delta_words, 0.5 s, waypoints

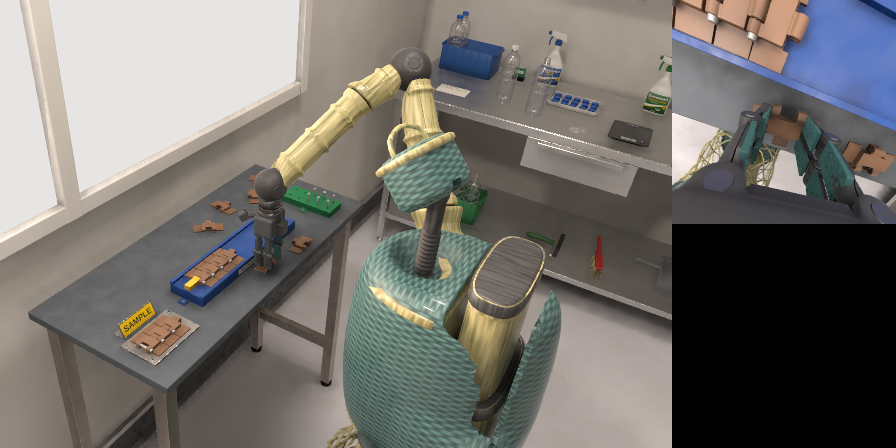R -100 1049 1402, 0 100 0, 40 0 92, 41. Base. Camera 1100, 5 55 83, 100 -9 0

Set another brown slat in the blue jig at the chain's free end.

R left 17 up 38 away 13 ccw 18 close 10 B500500500
